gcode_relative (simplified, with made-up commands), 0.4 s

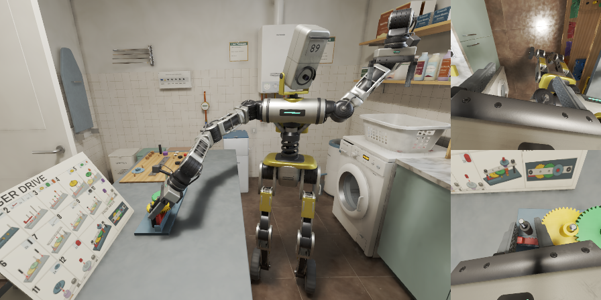R 671 -432 72, 35 -58 -73, -86 -52 0, 32. L 229 332 466, 0 0 -100, 0 -100 0, 110. Base. Camera 1208 17 507, -90 -30 -32, -30 95 -3

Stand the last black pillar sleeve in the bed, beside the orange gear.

T1 G91 G1 X-0.5 Y-0.7 Z23.1
